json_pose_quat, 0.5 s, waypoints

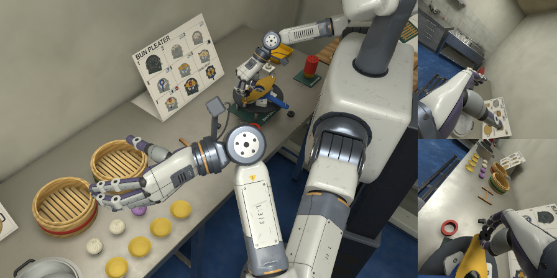R 401 -384 154, 0 0 -100, 58 81 0, 20, tips 15 30 124, 25 65 125, 5 64 125, -10 43 56, -22 41 51. L 438 475 667, 98 -4 -22, -3 -100 4, 96, tips 15 12 123, 21 -106 124, 4 -106 125, -13 -107 122, -28 -104 102. Base. Camera 158 839 1220, 20 -64 -74, -94 -35 4
{"right": {"position": [0.401, -0.384, 0.154], "rotation": [0.001, -0.306, -0.952, 0.002], "gripper": 0.020, "thumb": [0.015, 0.030, 0.124], "index": [0.025, 0.065, 0.125], "middle": [0.005, 0.064, 0.125], "ring": [-0.010, 0.043, 0.056], "little": [-0.022, 0.041, 0.051]}, "left": {"position": [0.438, 0.475, 0.667], "rotation": [0.025, 0.781, 0.002, 0.625], "gripper": 0.096, "thumb": [0.015, 0.012, 0.123], "index": [0.021, -0.106, 0.124], "middle": [0.004, -0.106, 0.125], "ring": [-0.013, -0.107, 0.122], "little": [-0.028, -0.104, 0.102]}, "base": [0.000, 0.000, 0.000]}

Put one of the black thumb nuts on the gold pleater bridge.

{"right": {"position": [0.401, -0.385, 0.148], "rotation": [0.001, -0.312, -0.950, 0.001], "gripper": 0.005, "thumb": [0.018, 0.057, 0.113], "index": [0.022, 0.051, 0.120], "middle": [0.005, 0.052, 0.120], "little": [-0.021, 0.041, 0.051]}, "left": {"position": [0.438, 0.474, 0.667], "rotation": [0.025, 0.781, 0.002, 0.624]}}
